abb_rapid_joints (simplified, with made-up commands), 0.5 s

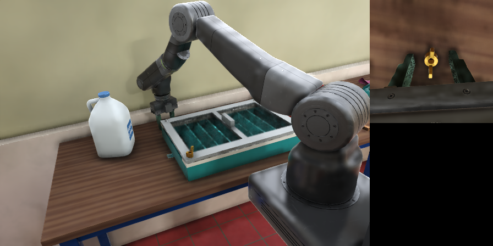R joints -23 72 48 0 60 9, 712 208 13, 0 0 -100, 25 -97 0, 52. Torso joints 448. Base. Camera -301 420 533, 86 -25 -45, -33 -94 -9
MoveAbsJ [-23.2,72.1,48.0,-0.3,59.9,9.1], v10, fine, tool0;
g_MoveTo 52.1;
Set_torso [448.2];
Set_base [0.0,0.0,0.0];

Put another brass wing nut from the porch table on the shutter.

MoveAbsJ [-23.2,72.1,48.0,0.0,59.9,8.9], v10, fine, tool0;
g_MoveTo 10.4;
Set_base [0.0,0.1,0.0];
